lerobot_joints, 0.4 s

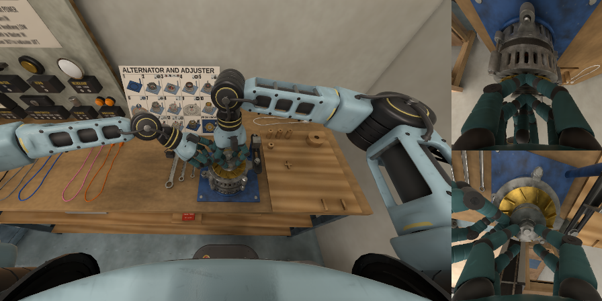R joints 87 20 -85 101 -85 97 -22, 385 -9 168, -14 -4 -99, 23 -97 0, 21, tips 19 -18 131, 19 19 131, -19 19 131, -19 -19 131. L joints 90 57 -105 119 -66 39 45, 404 46 142, 0 -72 -70, 100 0 1, 0, tips 19 3 130, 19 -6 131, -19 -5 129, -19 4 129. Torso joints 741. Base. Head 0 54. Camera 125 6 579, 58 0 -81, 0 -100 0
{"right_j1.pos": 87.2, "right_j2.pos": 19.6, "right_j3.pos": -85.4, "right_j4.pos": 100.6, "right_j5.pos": -84.5, "right_j6.pos": 97.0, "right_j7.pos": -22.0, "right_grip.pos": 19, "right_thumb_x.pos": 18.6, "right_thumb_y.pos": -18.3, "right_thumb_z.pos": 131.1, "right_index_x.pos": 18.6, "right_index_y.pos": 18.8, "right_index_z.pos": 131.0, "right_middle_x.pos": -18.6, "right_middle_y.pos": 18.6, "right_middle_z.pos": 131.0, "right_ring_x.pos": -18.6, "right_ring_y.pos": -18.8, "right_ring_z.pos": 130.7, "left_j1.pos": 90.1, "left_j2.pos": 56.8, "left_j3.pos": -105.2, "left_j4.pos": 119.0, "left_j5.pos": -66.3, "left_j6.pos": 38.6, "left_j7.pos": 44.7, "left_grip.pos": 0, "left_thumb_x.pos": 19.1, "left_thumb_y.pos": 3.2, "left_thumb_z.pos": 129.9, "left_index_x.pos": 18.6, "left_index_y.pos": -5.6, "left_index_z.pos": 131.4, "left_middle_x.pos": -18.6, "left_middle_y.pos": -5.1, "left_middle_z.pos": 129.3, "left_ring_x.pos": -18.6, "left_ring_y.pos": 3.7, "left_ring_z.pos": 129.4, "t1.pos": 740.8, "forward.pos": 0.0, "left.pos": 0.0, "turn_left.pos": 0.0, "pan.pos": 0.1, "tilt.pos": 54.4}

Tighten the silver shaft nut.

{"right_j1.pos": 87.1, "right_j2.pos": 20.2, "right_j3.pos": -85.3, "right_j4.pos": 101.1, "right_j5.pos": -84.5, "right_j6.pos": 96.8, "right_j7.pos": -21.8, "right_grip.pos": 12, "right_thumb_x.pos": 18.6, "right_thumb_y.pos": -15.3, "right_thumb_z.pos": 131.2, "right_index_x.pos": 18.6, "right_index_y.pos": 17.9, "right_index_z.pos": 131.3, "right_middle_x.pos": -18.6, "right_middle_y.pos": 11.2, "right_middle_z.pos": 131.0, "right_ring_x.pos": -18.6, "right_ring_y.pos": -13.7, "right_ring_z.pos": 130.7, "left_j1.pos": 90.2, "left_j2.pos": 55.1, "left_j3.pos": -106.1, "left_j4.pos": 118.6, "left_j5.pos": -67.7, "left_j6.pos": 38.2, "left_j7.pos": 46.6, "left_grip.pos": 0, "left_thumb_x.pos": 18.9, "left_thumb_y.pos": -26.8, "left_thumb_z.pos": 107.8, "left_index_x.pos": 18.6, "left_index_y.pos": 36.9, "left_index_z.pos": 92.7, "left_middle_x.pos": -18.6, "left_middle_y.pos": 33.7, "left_middle_z.pos": 95.0, "left_ring_x.pos": -18.6, "left_ring_y.pos": -34.4, "left_ring_z.pos": 94.9, "t1.pos": 740.2, "forward.pos": -0.1, "left.pos": 0.1, "turn_left.pos": 0.0, "pan.pos": 0.0, "tilt.pos": 54.4}
